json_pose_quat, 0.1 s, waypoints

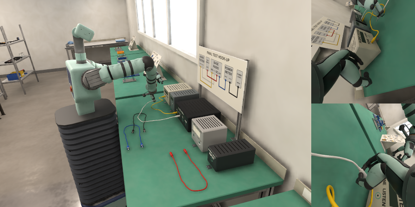R 504 -29 892, 23 -6 -97, 25 97 0, 2, tips 15 28 91, 16 48 92, 5 38 53. L 668 140 962, 40 -6 -91, -4 100 -8, 15, tips 14 -20 91, 14 -59 92, 5 -36 62. Base. Camera -135 -1375 1553, 40 82 -42, 88 -46 -7
{"right": {"position": [0.504, -0.029, 0.892], "rotation": [0.121, 0.124, 0.985, -0.015], "gripper": 0.002, "thumb": [0.015, 0.028, 0.091], "index": [0.016, 0.048, 0.092], "middle": [0.005, 0.038, 0.053]}, "left": {"position": [0.668, 0.140, 0.962], "rotation": [0.203, -0.026, 0.978, -0.036], "gripper": 0.015, "thumb": [0.014, -0.020, 0.091], "index": [0.014, -0.059, 0.092], "middle": [0.005, -0.036, 0.062]}, "base": [0.000, 0.000, 0.000]}

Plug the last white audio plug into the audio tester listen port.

{"right": {"position": [0.515, -0.031, 0.911], "gripper": 0.000, "thumb": [0.017, 0.033, 0.089], "index": [0.017, 0.042, 0.089]}, "left": {"rotation": [0.202, -0.029, 0.978, -0.037], "thumb": [0.014, -0.020, 0.090], "middle": [0.005, -0.036, 0.063]}}
